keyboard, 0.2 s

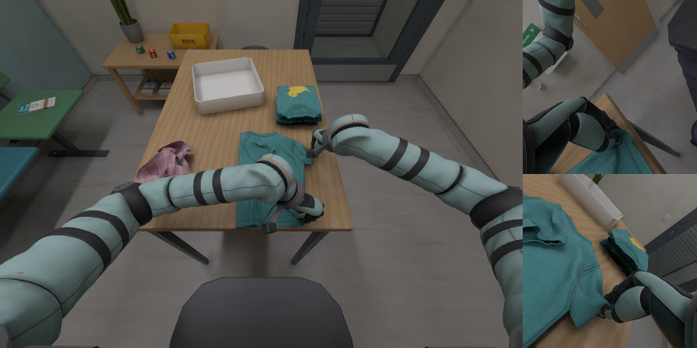R 167 483 386, 0 100 0, -8 0 100, 0, tips 13 33 105, 18 42 105, 3 39 106. L 109 483 172, -1 100 0, -100 -1 0, 0, tips 12 -31 105, 18 -42 105, 3 -38 105. Base. Head 0 48. Camera 1318, 0 84 54, 100 0 0

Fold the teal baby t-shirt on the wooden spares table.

R> d4 r8 w5 L> d1 r5
